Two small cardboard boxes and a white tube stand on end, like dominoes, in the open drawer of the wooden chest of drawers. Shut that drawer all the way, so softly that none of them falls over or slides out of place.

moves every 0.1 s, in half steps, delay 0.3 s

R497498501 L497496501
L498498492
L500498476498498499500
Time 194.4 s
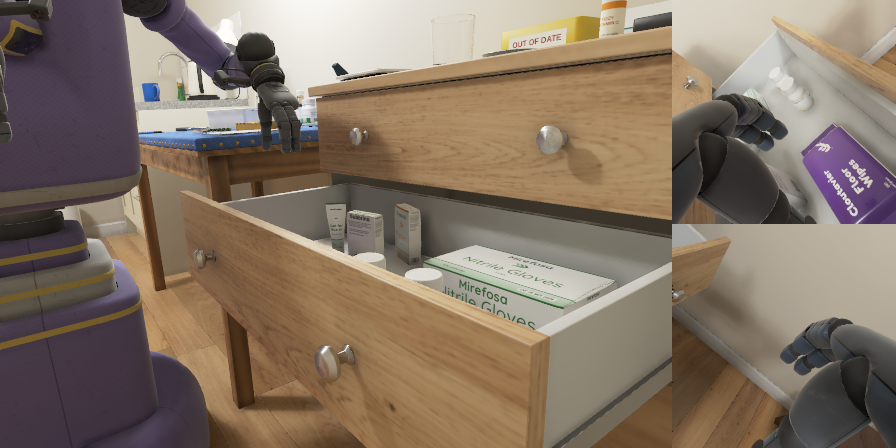C514 R423498352500600500555500417082t517489604i526592607m507592607e341443339 L473512453499600500446500584083t517511604i526408607m507408607e434469543

L499498451499494497500
L498500428499492497500
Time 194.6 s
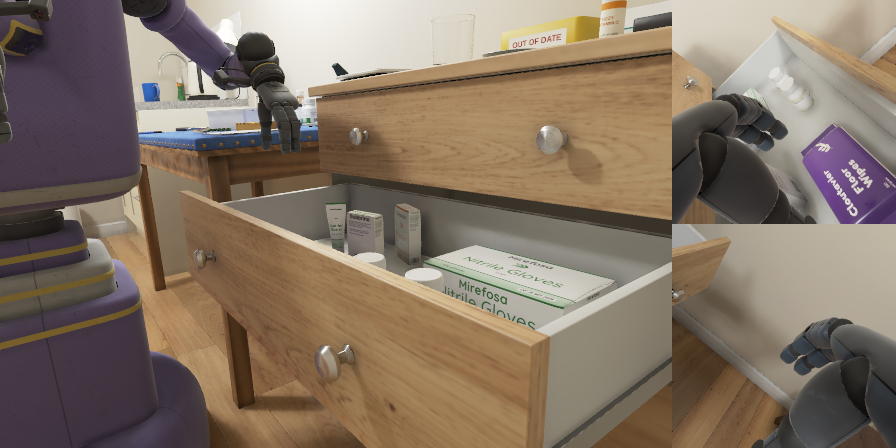C514 R423498352500600500555500417082t517489604i526592607m507592607e341443339 L472512452499600500446500584083t517511604i526408607m507408607e434470542

L496500413498490496500
L491502407497486493500
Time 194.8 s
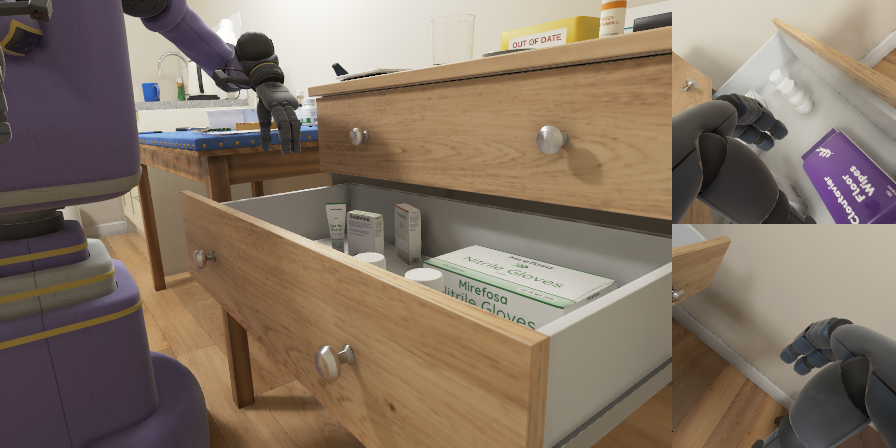C514 R423498352500600500555500417082t517489604i526592607m507592607e341443339 L473512447500600500444500583083t517511604i526408607m507408607e438473539

R497496501 L484502405497482493500e538570398
L477504405497480493500e516578387
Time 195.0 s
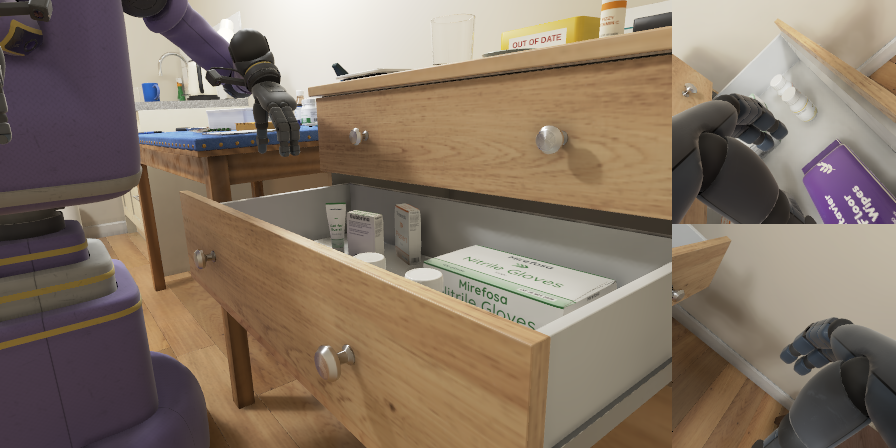C514 R423498352500600500555500417082t517489604i526592607m507592607e341443339 L473513438501600499441501581083t517511604i526408607m507408607e446477531

L469506407496480492500e495578383
L462508409494478491500
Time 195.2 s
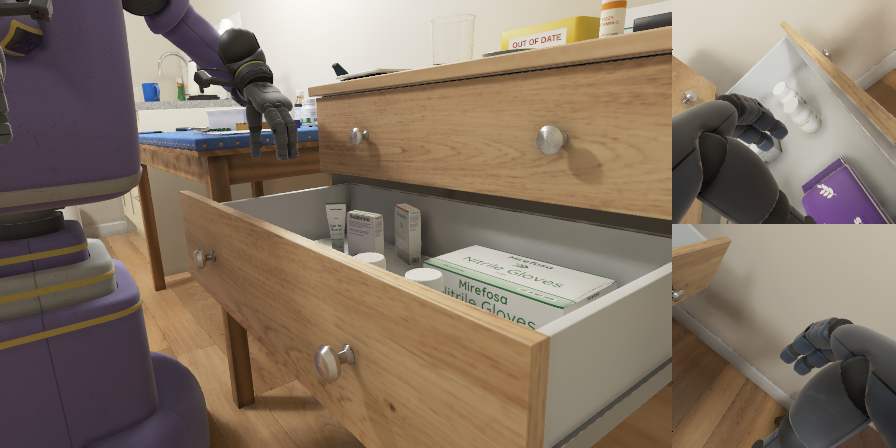C514 R423498352500600500556500417082t517489604i526592607m507592607e341443339 L471513427504600499435504576083t517511604i526408607m507408607e450485520

L456514412494474491500
L448520416495472489500
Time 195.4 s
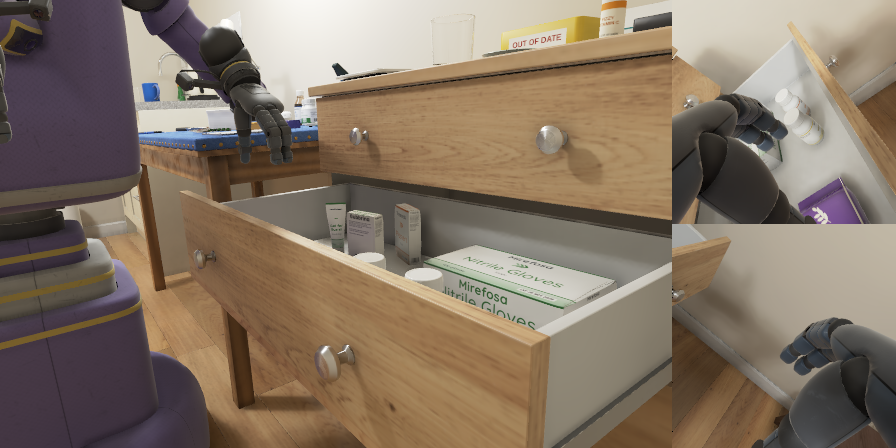C514 R423498352500600500555500417082t517489604i526592607m507592607e341443339 L469514417507600498430507571083t517511604i526408607m507408607e450493508

L445526424495470489500
L445532434493468488500
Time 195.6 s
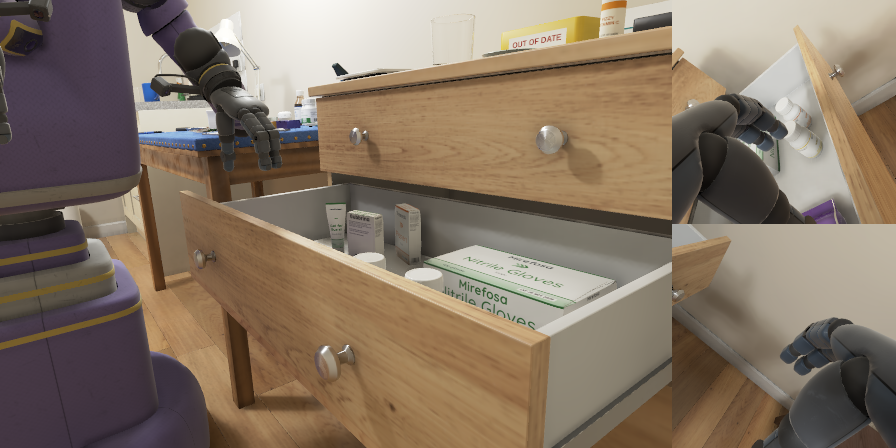C514 R423498352500600500555500417082t517489604i526592607m507592607e341443339 L464516407510599496423510563083t517511604i526408607m507408607e445501495

L452542443495468487500
L461548450495468487500e446514437
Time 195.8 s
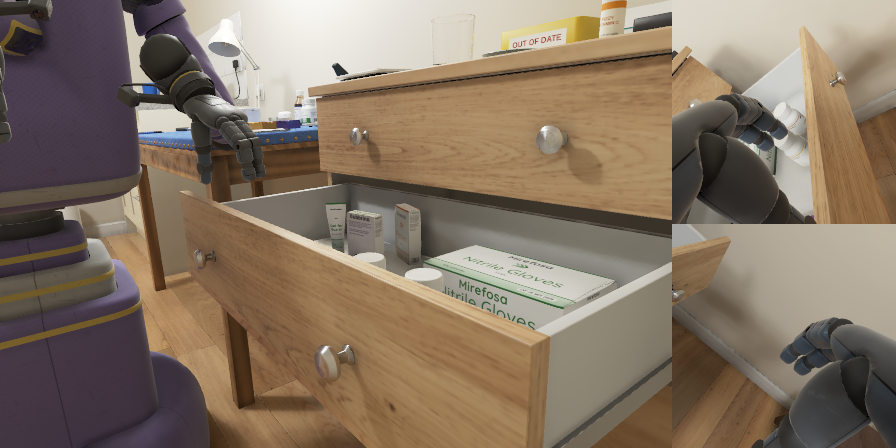C514 R423498352500600500555500417082t517489604i526592607m507592607e341443339 L458519398515599496417514554083t517511604i526408607m507408607e438506484

L473552455493468488500e453506441
L482556459493468488500e456502444
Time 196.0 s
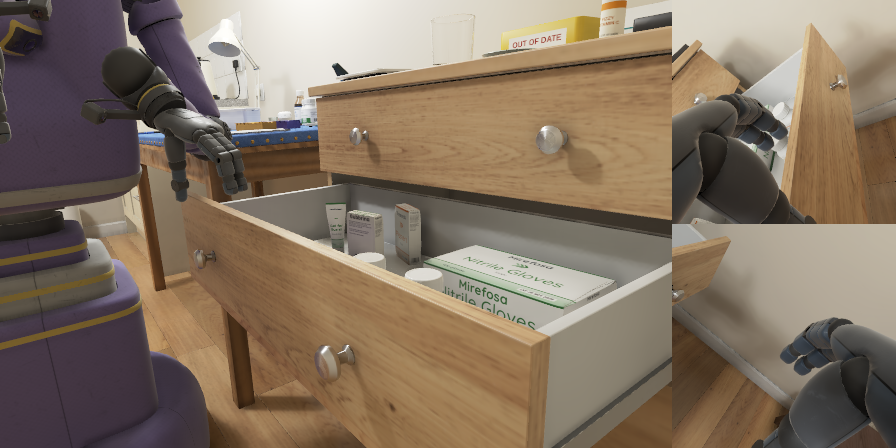C514 R423498352500600500555500417082t517489604i526592607m507592607e341443339 L453524391520598496412519542083t517511604i526408607m507408607e431509476

L493556464495470487500e463498444
L502556468495470487500e472494442
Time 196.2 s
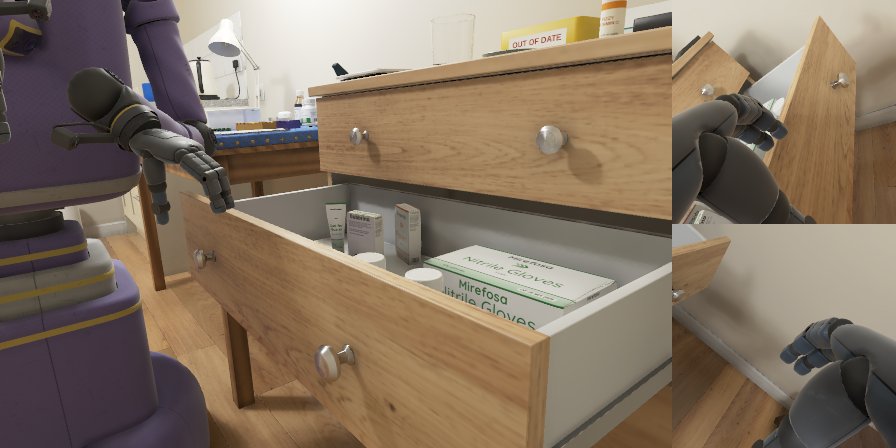C514 R423498352500600500555500417082t517489604i526592607m507592607e341443339 L450530386525597497408524530083t517511604i526408607m507408607e425510469

L511550473495470489500
L518544481494472491500
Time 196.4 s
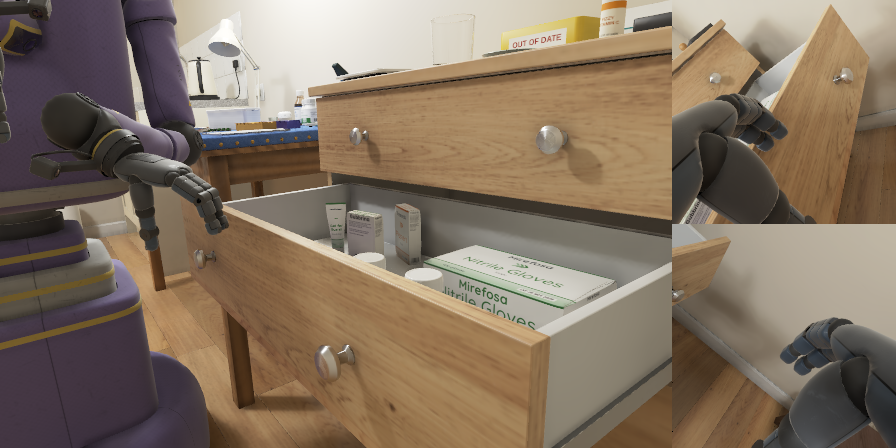C514 R423498352500600500555500417082t517489604i526592607m507592607e341443339 L449536382530595498406529519083t517511604i526408607m507408607e421510463

L521530490494478494500e506486458
L520514499498486496500e520490475
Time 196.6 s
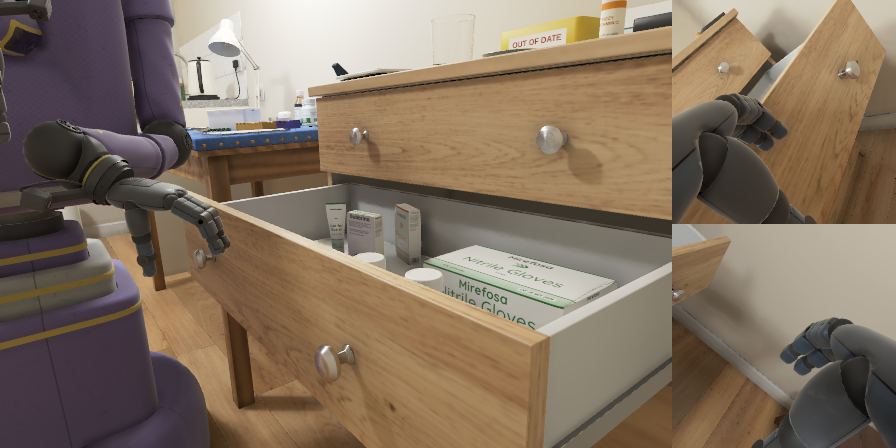C514 R423498352500600500555500417082t517489604i526592607m507592607e341443339 L451542378534594500406534507083t517511604i526408607m507408607e418509457

L512504503499492497500e515494486
hold
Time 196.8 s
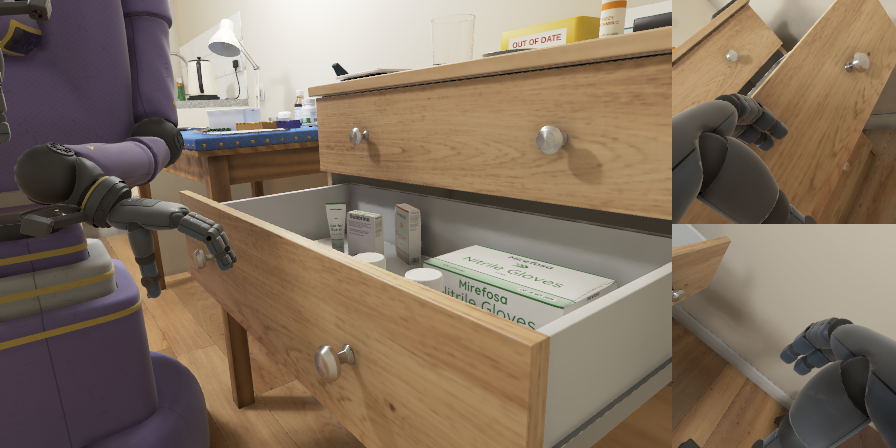C514 R423498352500600500555500417082t517489604i526592607m507592607e341443339 L453546377536593502407536498083t517511604i526408607m507408607e418507452

hold
hold
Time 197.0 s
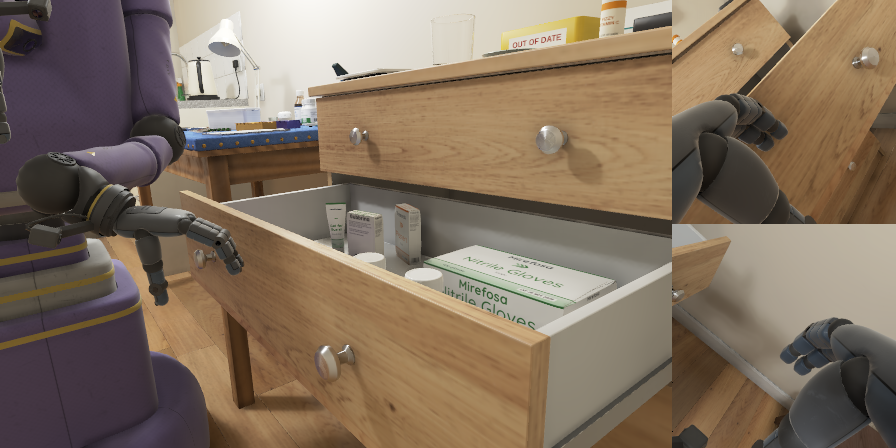C514 R423498352500600500556500417082t517489604i526592607m507592607e341443339 L454547377537593503407537495083t517511604i526408607m507408607e420507451

hold
hold
hold
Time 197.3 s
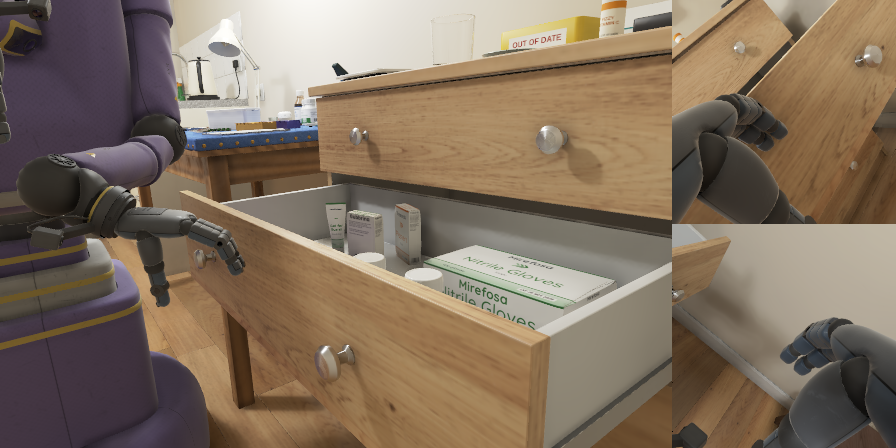C514 R423498352500600500555500417082t517489604i526592607m507592607e341443339 L454547377537593503407537495083t517511604i526408607m507408607e420507451

L501496503
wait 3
L505496503
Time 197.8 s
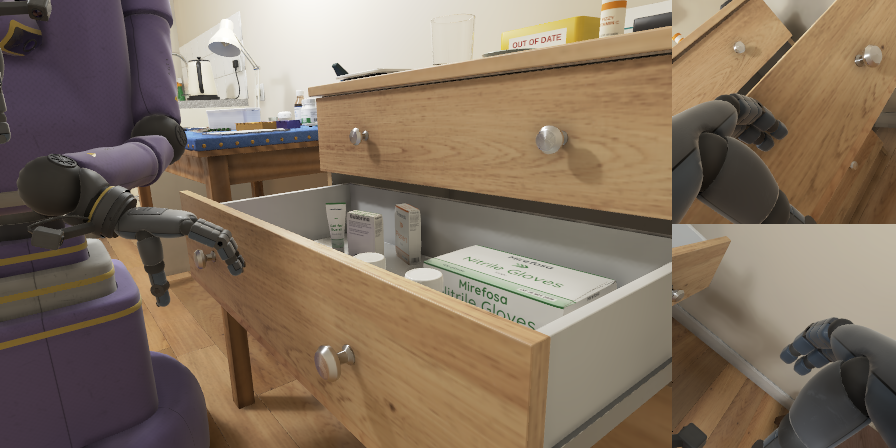C514 R423498352500600500555500417082t517489604i526592607m507592607e341443339 L455547377537593503407537495083t517511604i526408607m507408607e420507451

L512496508
L515496513
L519496515
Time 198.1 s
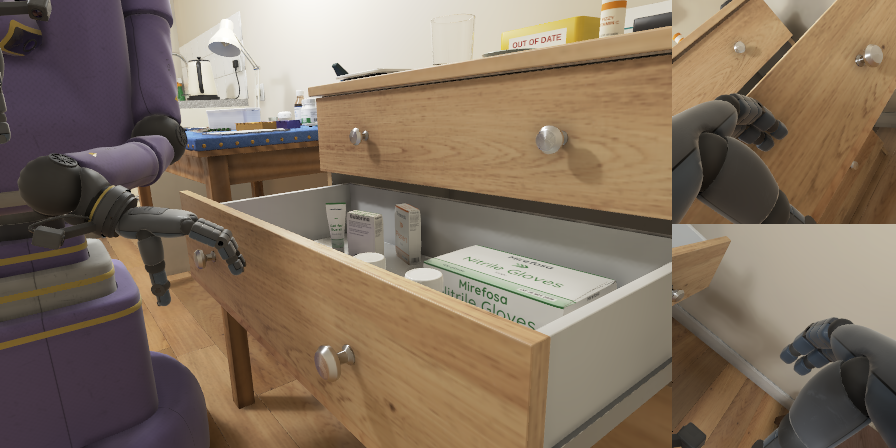C514 R423498352500600500555500417082t517489604i526592607m507592607e341443339 L455547377537593503407537495083t517511604i526408607m507408607e421507452

L520498516
L522498517
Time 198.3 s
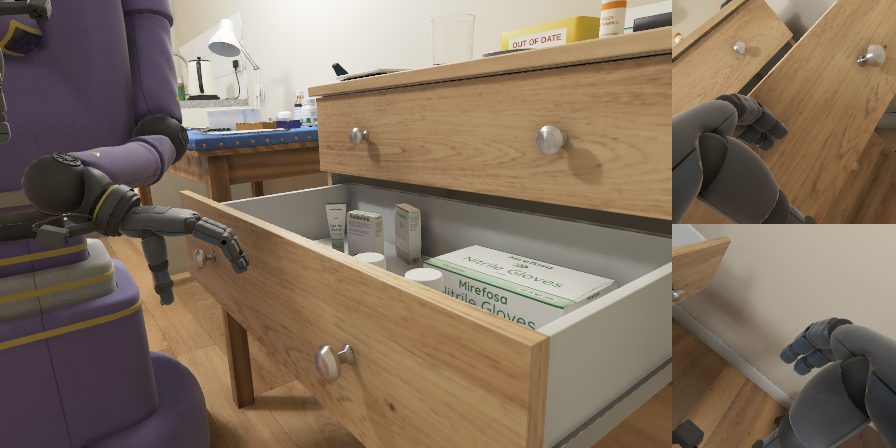C514 R423498352500600500555500417082t517489604i526592607m507592607e341443339 L456547378537593503407537495083t517511604i526408607m507408607e422507453

L532498524
L547502534m500496499
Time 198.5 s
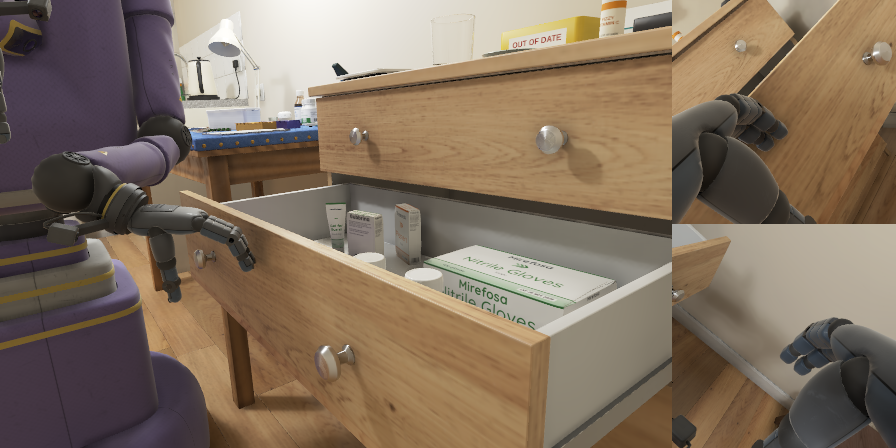C514 R423498352500600500555500417082t517489604i526592607m507592607e341443339 L459546380537593503407537495083t517511604i526408607m507408607e423507454

L561504546m500492499
L569504551m500491498
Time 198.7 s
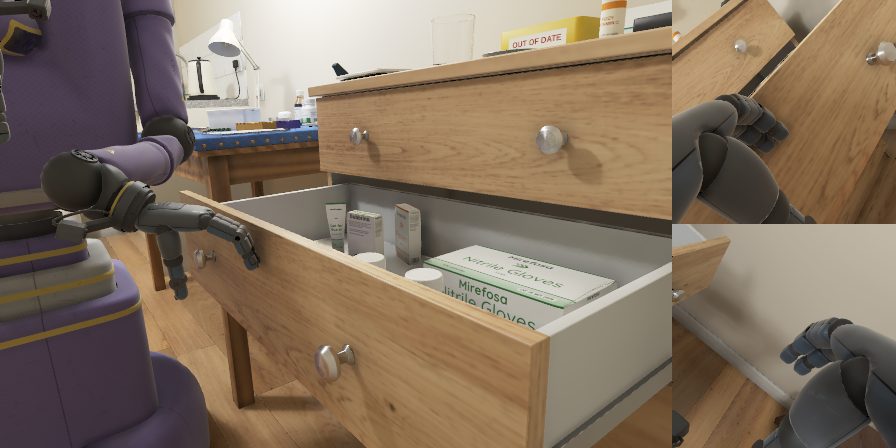C514 R423498352500600500555500417082t517489604i526592607m507592607e341443339 L460546380537593502407537496083t517511604i526413607m507413607e424508456

L572504554m500490498
L572502554500496500500m500489498e541496540
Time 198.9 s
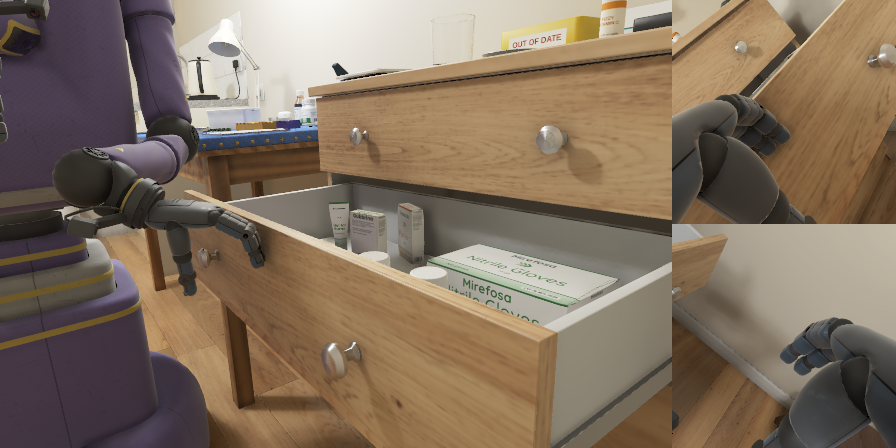C514 R423498352500600500555500417082t517489604i526592607m507592607e341443339 L464546383538593502407538496081t517511604i526414607m507414607e427508459

L571500553m500489498e542492538
L571500553m500488497
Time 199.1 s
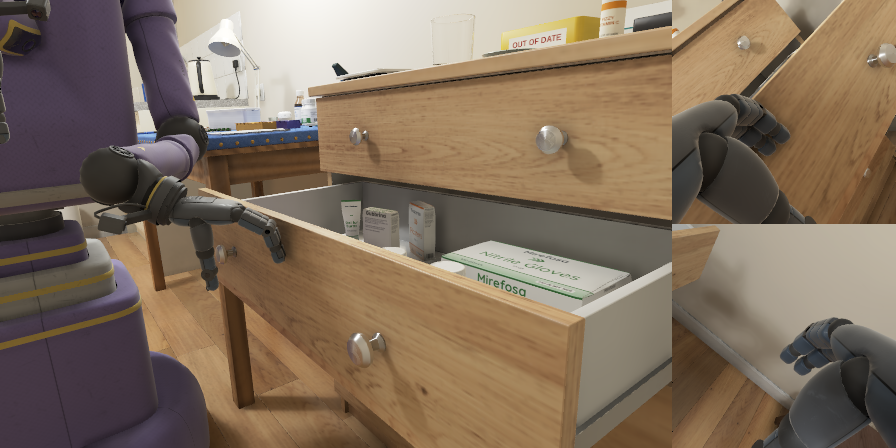C514 R423498352500600500556500417082t517489604i526592607m507592607e341443339 L471546387538593502407538496082t517511604i526413607m507413607e430508464

L571500553m500488497
L571498553m500487497
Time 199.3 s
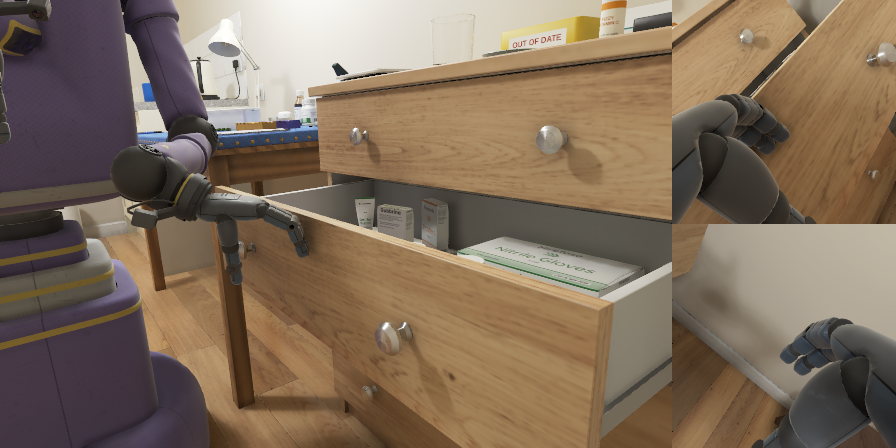C514 R423498352500600500556500417082t517489604i526592607m507592607e341443339 L478546392538593502408538496083t517511604i526412607m507412607e435507468

L572498551
L573498552m500487496
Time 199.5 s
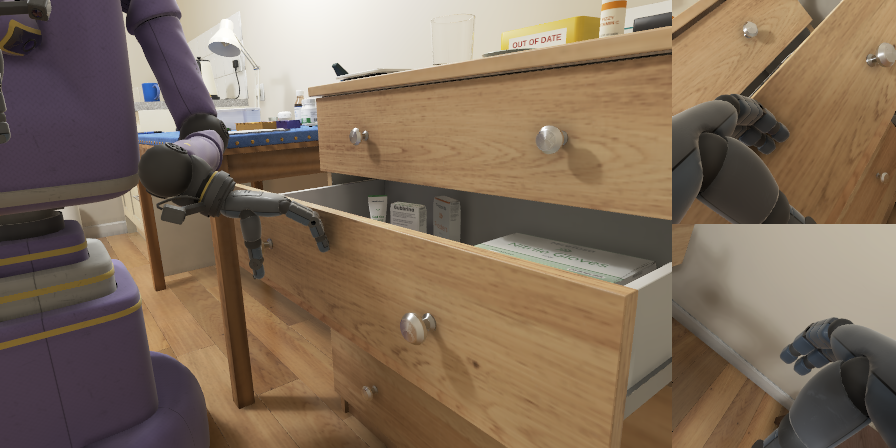C514 R423498352500600500555500417082t517489604i526592607m507592607e341443339 L485546397538593501407538496083t517511604i526412607m507412607e438506473

L572498554m500486496e536484529
L571496553e537482527
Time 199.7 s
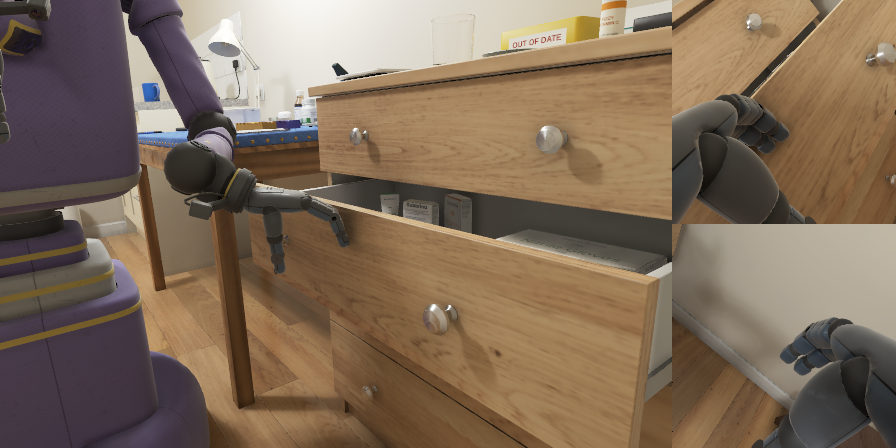C514 R423498352500600500555500417082t517489604i526592607m507592607e341443339 L492546401537593501407537496083t517511604i526411607m507411607e441505476

L571496553m500486496
L571496553
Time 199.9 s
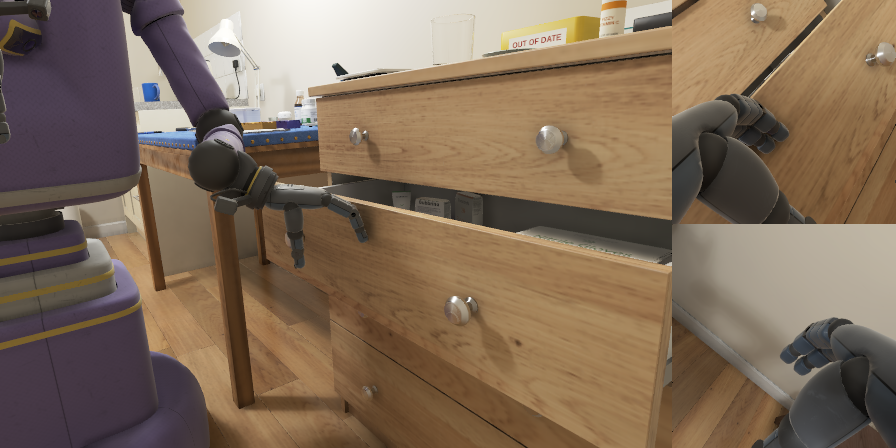C514 R423498352500600500555500417082t517489604i526592607m507592607e341443339 L499546406537593502407537496083t517511604i526411607m507411607e444504480

L567496550m500485495
L562494547
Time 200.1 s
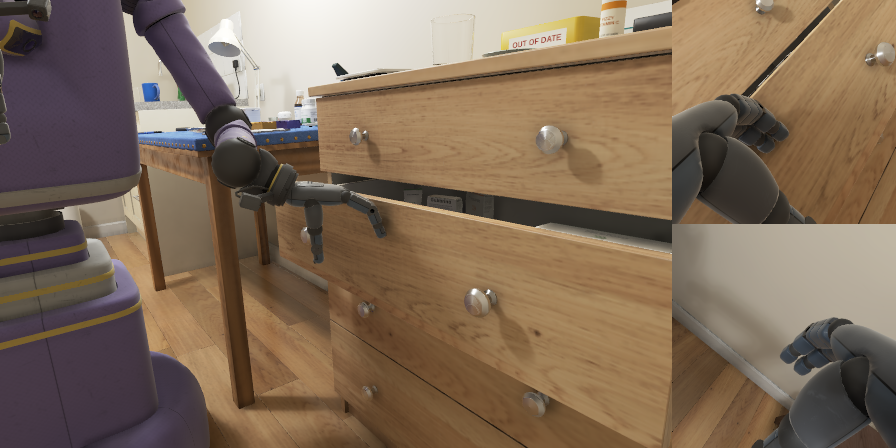C514 R423498352500600500555500417082t517489604i526592607m507592607e341443339 L505547410537593501407537496083t517511604i526410607m507410607e447502483

L554494541m500485495
L547494537m500485495
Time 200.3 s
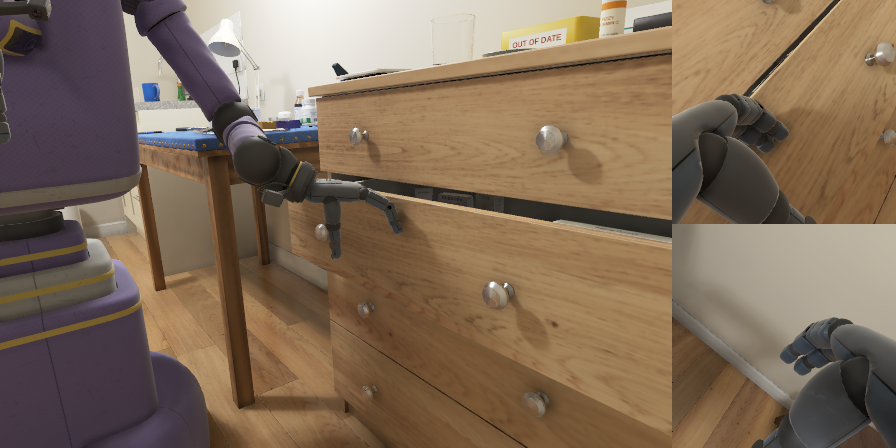C514 R423498352500600500555500417082t517489604i526592607m507592607e341443339 L512547415537593501407537496083t517511604i526410607m507410607e450500486

L539494531
L531492526m500485495
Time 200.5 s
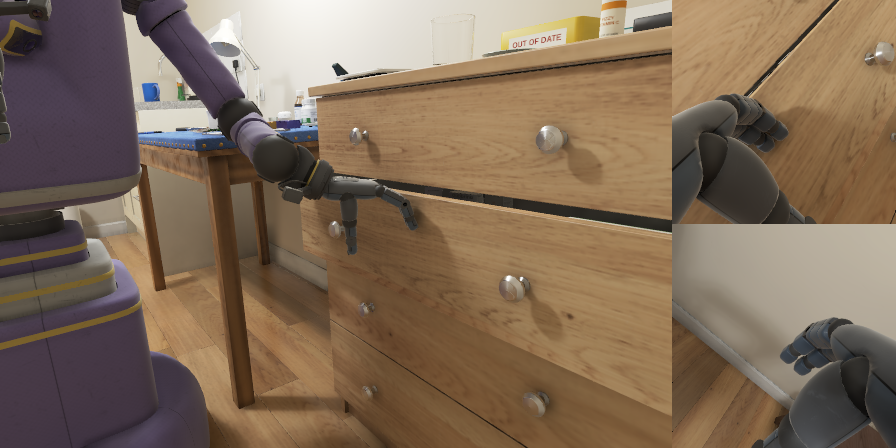C514 R423498352500600500555500417082t517489604i526592607m507592607e341443339 L518547418537593502407537496083t517511604i526409607m507409607e452499487

L524492521
L521494519
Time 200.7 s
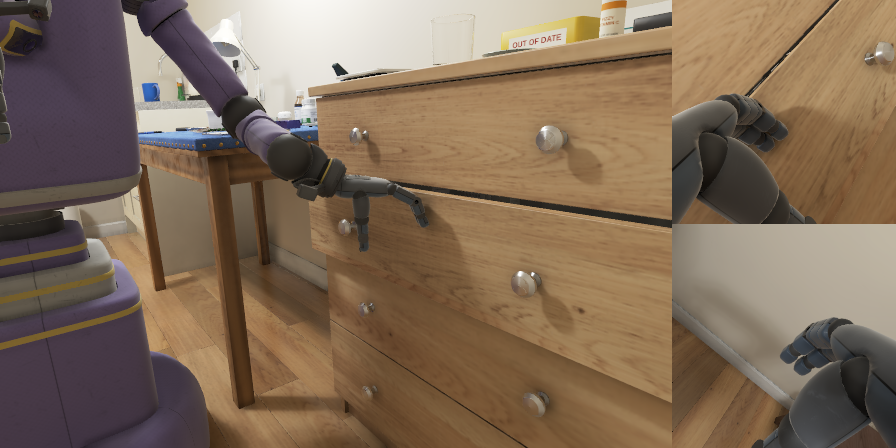C514 R423498352500600500555500417082t517489604i526592607m507592607e341443339 L522547421537593501407537496083t517511604i526409607m507409607e453498488

L519494518m500484495e513492499
L518492517
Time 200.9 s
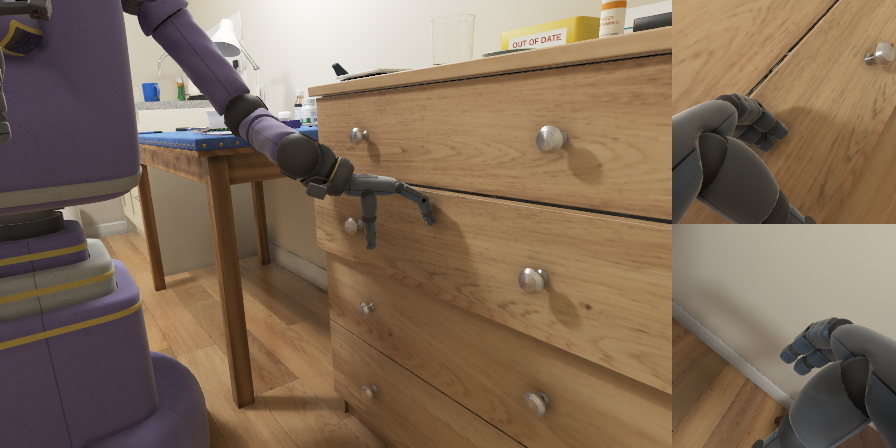C514 R423498352500600500555500417082t517489604i526592607m507592607e341443339 L524547423537593502407537496083t517511604i526409607m507409607e454497489

L516492516
L514494512
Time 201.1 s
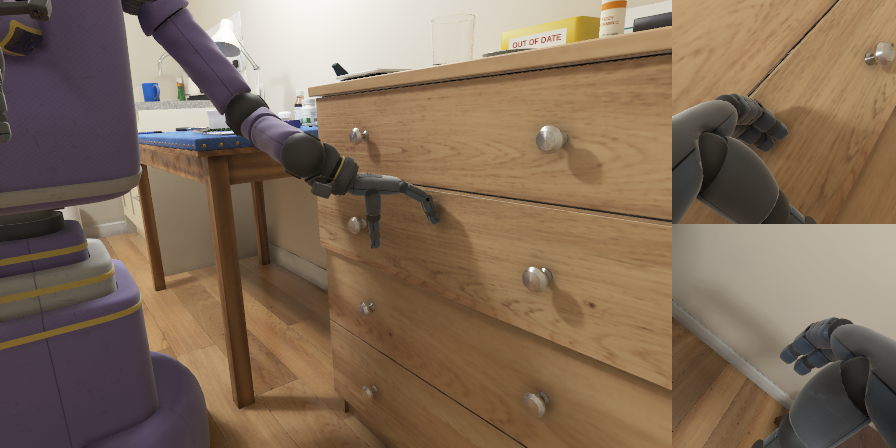C514 R423498352500600500555500417082t517489604i526592607m507592607e341443339 L526547424537593502407537496083t517511604i526408607m507408607e455497490

L512496511m500487495
hold
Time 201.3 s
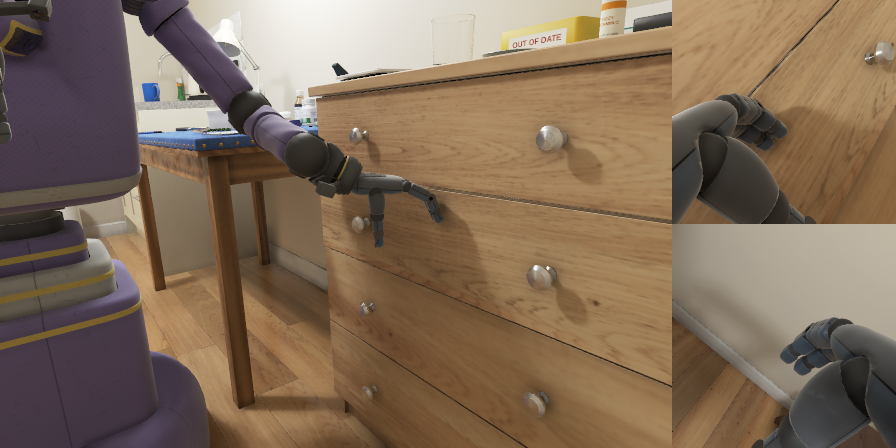C514 R423498352500600500556500417082t517489604i526592607m507592607e341443339 L527547425537593502407537496083t517511604i526407606m507407606e455496490

L510496509500496500500
hold
